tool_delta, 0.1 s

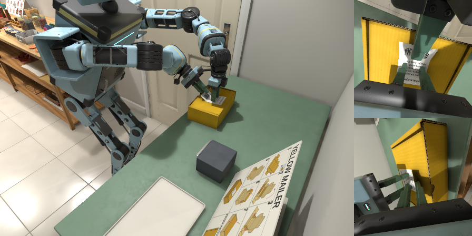R 137 610 944, 68 62 -39, -54 79 30, 14. L 184 623 919, -1 100 2, 51 -1 86, 32. Base. Camera 715, 0 64 77, 100 0 0

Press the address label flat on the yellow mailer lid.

R499501498500500500500 L500500505500500500501 B500500500
